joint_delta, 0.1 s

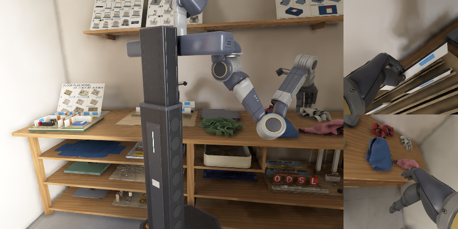R joints 94 47 -43 110 61 -103 -15, 352 -462 223, 0 0 -100, 100 0 0, 96, tips 15 -12 123, 21 106 124, 4 106 125, -13 107 122, -28 104 102. L joints 43 44 -21 68 11 -72 7, 588 488 100, 1 1 -100, -87 -49 -1, 1, tips 15 -38 124, 23 -54 125, 7 -54 126, -10 -41 57, -22 -40 52. Torso joints 556. Base. Camera -788 -646 477, 73 63 -26, 65 -76 -3

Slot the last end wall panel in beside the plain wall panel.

R500500500501500500500500t500500500 L514515513552483433526499t502480491i498510496m499510495r500499499l500500500 B500500500
